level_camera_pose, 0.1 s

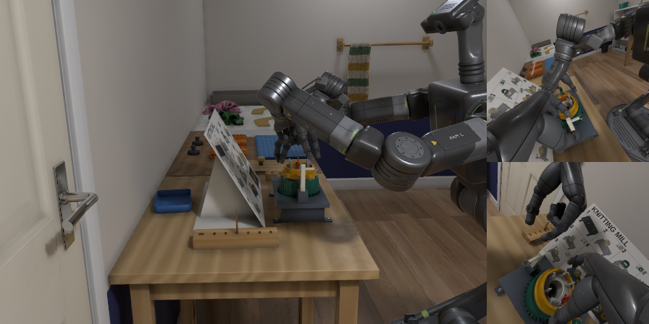R 153 336 1268, -2 100 -1, -94 -2 -35, 96, tips 15 -12 123, 24 106 124, 6 107 125, -10 40 62, -22 40 56. L 157 288 1147, 38 92 8, 3 8 -100, 17, tips 15 -24 124, 15 -69 125, 7 -43 74, -10 -40 66, -22 -39 60. Base. Camera 498, -1 26 96, 100 2 0
R538584567498600499406498465096t500500500i500500500m500500500r500500500l500500500 L539572537538592508503508400017t500500500i500500500m500500500r500500500l500500500 B500500500

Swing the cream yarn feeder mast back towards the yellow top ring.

R537576570494600496407493465096i500501500r500500501l500500502 L534574543537592508503508400017m500500499l501500500
